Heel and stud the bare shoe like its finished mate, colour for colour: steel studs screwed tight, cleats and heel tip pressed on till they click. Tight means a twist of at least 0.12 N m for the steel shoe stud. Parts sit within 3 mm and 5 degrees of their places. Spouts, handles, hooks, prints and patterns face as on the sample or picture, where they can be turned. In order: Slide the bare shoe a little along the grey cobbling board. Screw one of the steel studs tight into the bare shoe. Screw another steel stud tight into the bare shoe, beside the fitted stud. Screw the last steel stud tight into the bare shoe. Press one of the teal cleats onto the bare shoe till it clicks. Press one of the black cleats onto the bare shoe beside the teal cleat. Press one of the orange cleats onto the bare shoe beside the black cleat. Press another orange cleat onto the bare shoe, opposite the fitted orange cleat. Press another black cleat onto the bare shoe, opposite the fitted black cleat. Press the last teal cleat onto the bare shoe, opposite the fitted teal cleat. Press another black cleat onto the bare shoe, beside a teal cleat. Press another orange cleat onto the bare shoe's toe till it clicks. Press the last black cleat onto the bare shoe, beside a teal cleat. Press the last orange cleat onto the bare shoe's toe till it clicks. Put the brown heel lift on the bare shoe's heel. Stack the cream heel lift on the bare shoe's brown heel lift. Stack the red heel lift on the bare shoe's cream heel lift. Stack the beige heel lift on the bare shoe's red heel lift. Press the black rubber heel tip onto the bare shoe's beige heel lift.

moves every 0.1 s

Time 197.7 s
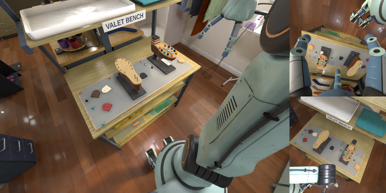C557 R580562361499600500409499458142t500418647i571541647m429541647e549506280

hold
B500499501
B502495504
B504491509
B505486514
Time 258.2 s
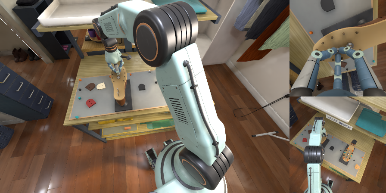C557 R458615372500600500425500434007t500489647i511505647m490507647e511528307

R500501500500555500500i488494493
R500501500500556500500
R500501500500555500500
R500501500500556500500
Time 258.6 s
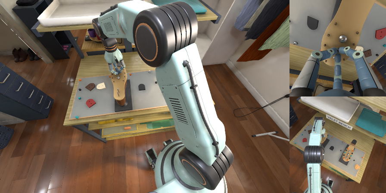C557 R458615372500600500401500512007t500490647i511506647m489507647e511528307

R500501500500556501500
R500501500500555501500
R500501500500555500500
R500501500500555500500
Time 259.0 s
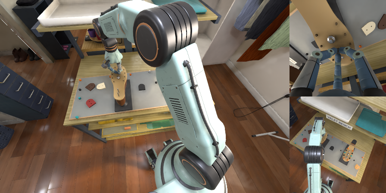C557 R458615372500600500443500582007t500490647i511506647m490507647e511528307

R500501500500555500500
R500501500500555500500
R500501500500555500500
R500501500500555501500
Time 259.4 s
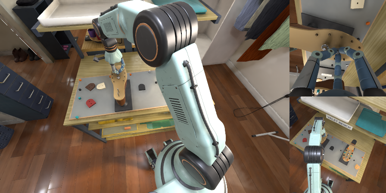C557 R458615372500600500522500598007t500490647i511506647m490507647e511528307

R500501500500555501500
R500501500500555500500
R500501500500555500500
R500501500500555501500
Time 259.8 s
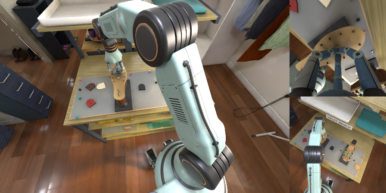C557 R458615372500600500587500549007t500490647i511506647m490507647e511528307

R500501500500555501500
R500501500500555500500
R500501500500554500500
R500501500500556501500
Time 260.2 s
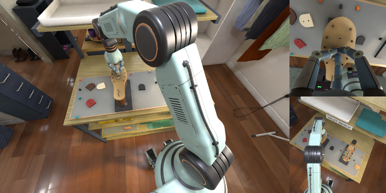C557 R458616372500600500595500469007t500490647i511505647m490507647e511529307

R500501500500552501500
R500501500500532500500
R500501500500512500500
hold
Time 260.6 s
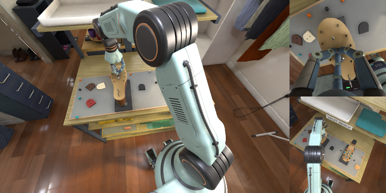C557 R458616372500600500576500434007t500490647i511505647m490507647e511528307

hold
R500500500500494500500t500508496
R500499500500486500500t500505497i491496495m507495496
R500498500500468500500t500500499i498499498m502498498
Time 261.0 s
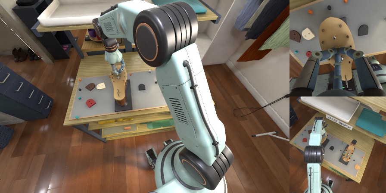C557 R458615372500600500585500447007t500489647i510507647m489506647e511528307

R500498500500451500500t500496500i502501499m498501500
R500499500500443500500t500496500i503501500m498502500
R500500500500440500500t500496500i504501500m497503500
R500500500500441500500t500498500i502501500m499501500
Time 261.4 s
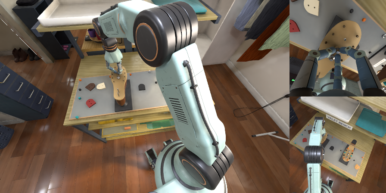C557 R458615372500600500595500531014t500485647i513507646m487507646e511528307

R500500500500441500500i501500500
R500500500500441499500
R500500500500441499500t500501500
R500500500500440500500
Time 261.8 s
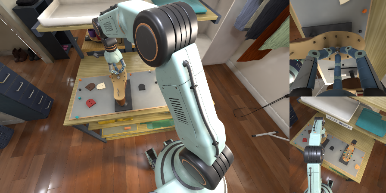C557 R458615372500600500535500594014t500485647i513508646m487507646e511528307

R500500500500441500500
R500500500500442500500
R500500500500441499500
R500500500500441499500
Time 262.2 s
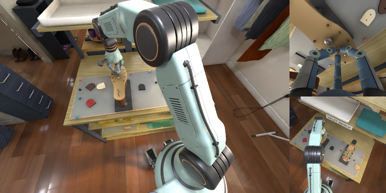C557 R458615372500600500449500586014t500485647i513508646m487507646e511528307

R500500500500441500500
R500500500500440500500
R500500500500441499500
R500500500500441499500
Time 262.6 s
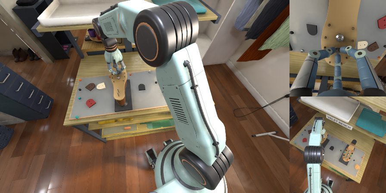C557 R458615372500600500401500514014t500485647i513508646m487507646e511528307

R500500500500441499500
R500500500500441499500
R500500500500440500500
R500500500500441500500
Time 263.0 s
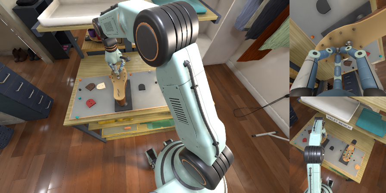C557 R458615372499600500428500431014t500485647i513508646m487507646e511528307

R500500500500441499500
R500500500500440499500
R500500500500440499500
R500500500500441500500
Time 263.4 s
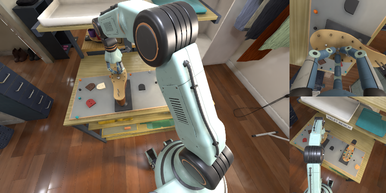C557 R458615372500600500509500400014t500485647i513508646m487507646e511528307

R500500500500445500500
R500500500500466500500
R500500500500488500500
hold
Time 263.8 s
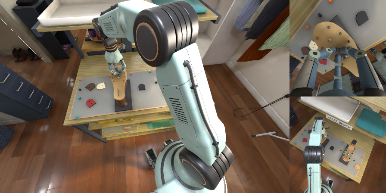C557 R458615372500600500549500413014t500485647i513508646m487507646e511528307

hold
R500502500500502500500t500505500i496498500m504498500
R500503500500503500500
R500502500500505500500t500505500i496498500m504498500
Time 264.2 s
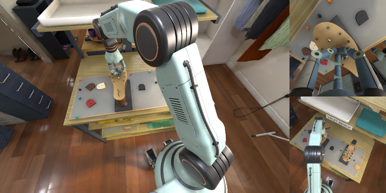C557 R458616372500600500546500411008t500489647i511506647m489507647e511528307

R500501500500511500500t500499500i496498500m500499500
R500501500500530500500t500503498i496498498m504497498
R500501500500549500500t500507496i492496495m508495495
R500501500500558500500t500510495i489495493m511493493
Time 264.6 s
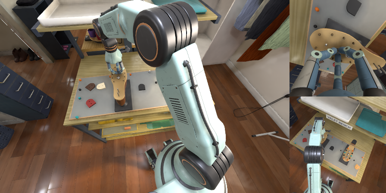C557 R458616372500600500495500400007t500489646i511505647m490506647e511528307

R500501500500559500500t500508496
R500501500500560501500t500508496
R500501500500560501500
R500501500500560500500
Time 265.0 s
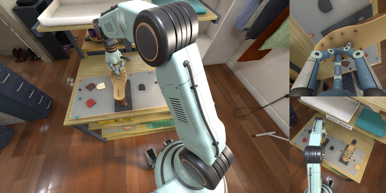C557 R458616372500600500418500442007t500490646i511505647m490506647e511528307

R500501500500559500500
R500501500500559500500
R500501500500559501500
R500501500500560501500
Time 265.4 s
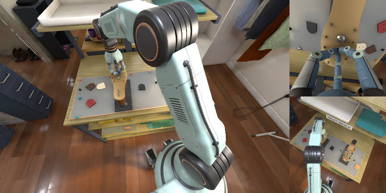C557 R458616372499600500404499528007t500490646i511505647m490506647e511528307

R500500500500560500500
R500500500500560500500
R500500500500559500500
R500500500500559501500
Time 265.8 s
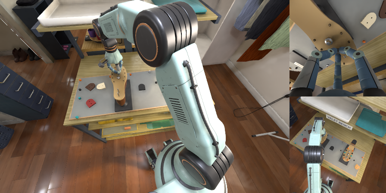C557 R458616372500600500462500593007t500490646i511505647m490507647e511528307

R500500501500559501500
R500500500500559500500
R500500500500560500500
R500500500500559501500
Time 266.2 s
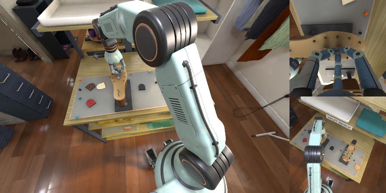C557 R458616372500600500549500587007t500490646i511505647m490507647e511529307

R501500500500559501500
R500500500500559500500
R500500500500560500500
R500500500500559501500
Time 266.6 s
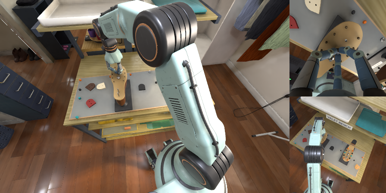C557 R458616372500600500599500516007t500490646i511505647m490507647e511529307

R500500500501560501500
R500500500500559500500
R500500500500555500500
R500500500500534500500
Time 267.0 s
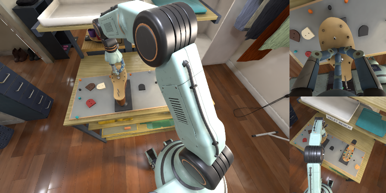C557 R458616372500600500579500439007t500490646i511505647m490507647e511529307

R500500500500512500500
hold
hold
R500499499500495500500
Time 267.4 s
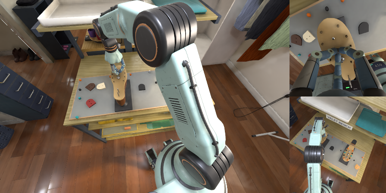C557 R458616372500600500577500436007t500490646i511505647m490506647e511529307

R500498499500487500500t500505498i492496496m507495496
R500498500500469500500t500499499i498500498m502499498
R500498500500451500500t500496501i502502500m498501500
R500498500500443500500t500496500m498502500
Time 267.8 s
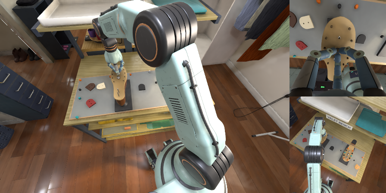C557 R458615372500600500599500485009t500487646i511506646m489506646e511529307

R500500500500440500500t500496500m497502500
R500501500500440500500t500498500m498501500
R501500500500440500500m499500500
R501500500500440500500
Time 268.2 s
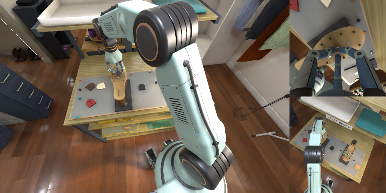C557 R458615372500600500572500569014t500484646i513507647m487508646e511528307

R500500500500440499500
R500500500500441499500
R500500500500441500500
R500500500500441500500
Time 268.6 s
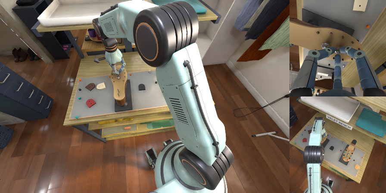C557 R458615372500600500491500600014t500484647i513507647m487508646e511528307

R500500500500441499500
R500500500500442499500
R500500500500441500500
R500500500500440500500
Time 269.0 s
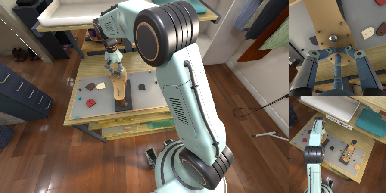C557 R458615372499600500416499555014t500484647i513507647m487508646e511528307

R500500500500441499500
R500500500500442499500
R500500500500440499500
R500500500500441499500
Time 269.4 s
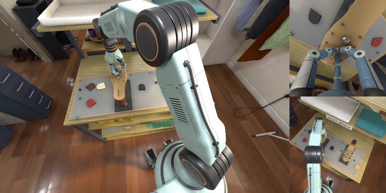C557 R458615372500600500405500470014t500484647i513507647m487508646e511528307

R500500500500441499500
R500500500500440500500
R500500500500441500500
R500500500500440499500
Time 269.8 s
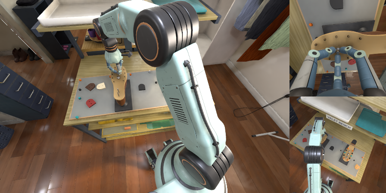C557 R458615372500600500465500406014t500484647i513507647m487508646e511528307

R500500500500441499500
R499500500500441500500
R500500500500445500500
R500500500500466500500
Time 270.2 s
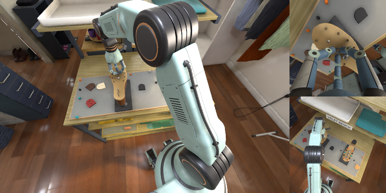C557 R458615372500600500545500411014t500484647i513507647m487508646e511528307

R500500500500488500500
hold
hold
R500501500500501500500t500505500i496497500m504498500
R500502500500502500500
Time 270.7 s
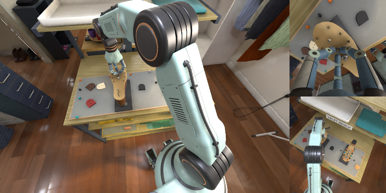C557 R458616372500600500548500413013t500486647i512507647m487507647e511528307

R500502500500505500500t500505500i495497500m504498500
R500501500500512500500t500500499i499500500m504497500
R500501500500531500500t500503498i495498497m504497497
R500502500500549500500t500506497i491496495m508495495
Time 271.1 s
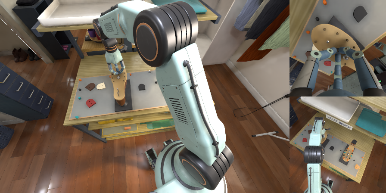C557 R458616372500600500526500403008t500488646i511505647m490506647e511528307

R500501500500557500500t500509496i487495493m510493493
R500501500500559500500i488494493
R500501500500559501500
R500501500500560501500
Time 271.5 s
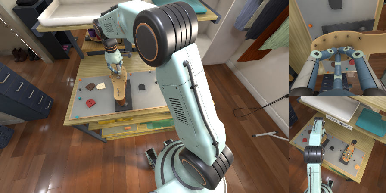C557 R458616372500600500443500418007t500489646i510505647m490507647e511528307

R500501501500560500500
R500501501500559500500
R500501501500559500500
R500501501500560500500
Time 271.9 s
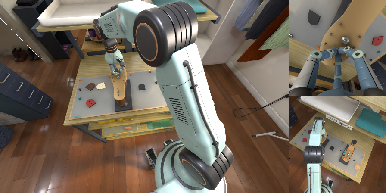C557 R458616372500600500400500495007t500489646i511505647m490507647e511529307

R500501500500559500500
R500501500501559500500
R501501500501558500500
R501500500500560501500
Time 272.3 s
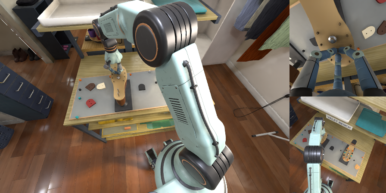C557 R458616372500600500434500575007t500490646i511505647m490507647e511528307

R501500500500559501500
R501500500500559500500
R501500500500560500500
R501500500500559500500
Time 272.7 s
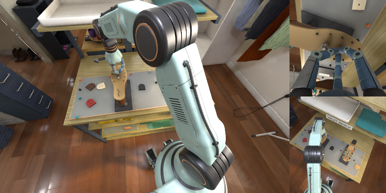C557 R458616372500600500517500599007t500490646i511505647m490507647e511528307

R501500500500559501500
R500500500500559501500
R500500500500560500500
R500500500500559500500
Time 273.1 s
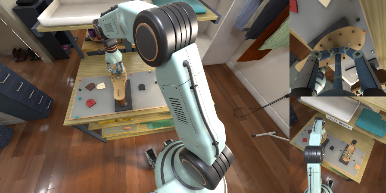C557 R458616372500600500588500548007t500489646i511505647m490507647e511529307

R500500499500559501500
R500500499500560501500
R500500500500559500500
R500500500500555500500
